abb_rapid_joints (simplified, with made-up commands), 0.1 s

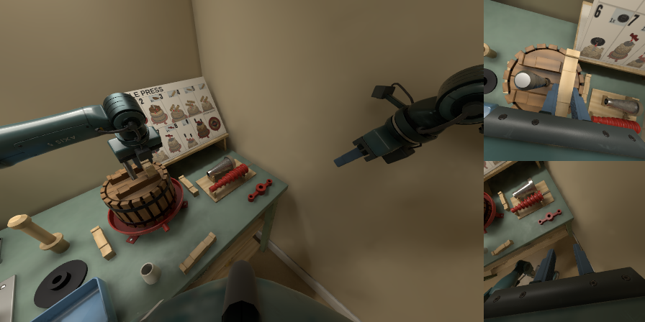R joints 101 76 -82 126 -88 76 22, 427 -259 313, 43 24 -87, 49 -87 0, 35. L joints 92 55 -87 107 -113 96 95, 506 308 238, 31 30 -90, 70 -71 0, 23. Torso joints 365. Base. Head 0 40. Camera 115 0 563, 77 0 -64, 0 -100 0
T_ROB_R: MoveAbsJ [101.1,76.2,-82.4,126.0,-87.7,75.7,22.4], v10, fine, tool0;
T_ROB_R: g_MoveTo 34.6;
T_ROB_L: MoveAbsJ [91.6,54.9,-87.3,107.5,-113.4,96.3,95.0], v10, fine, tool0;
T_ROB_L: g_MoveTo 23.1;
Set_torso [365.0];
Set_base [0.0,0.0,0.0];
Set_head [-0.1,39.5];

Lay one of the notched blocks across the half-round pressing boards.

T_ROB_L: MoveAbsJ [91.1,55.4,-87.7,108.7,-114.7,96.0,96.4], v50, fine, tool0;
T_ROB_L: g_MoveTo 0.0;
Set_base [-0.1,0.1,0.0];
Set_head [-0.2,39.5];
